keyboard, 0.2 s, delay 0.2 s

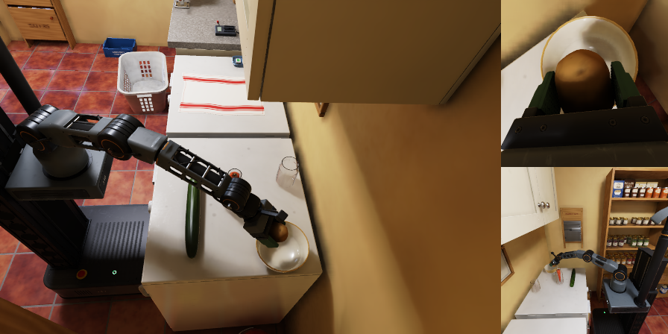R 151 812 389, 67 70 -25, -34 0 -94, 65. Camera 941, 7 79 61, 100 -9 0

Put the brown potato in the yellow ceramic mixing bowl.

> d3 f16 s2 x10
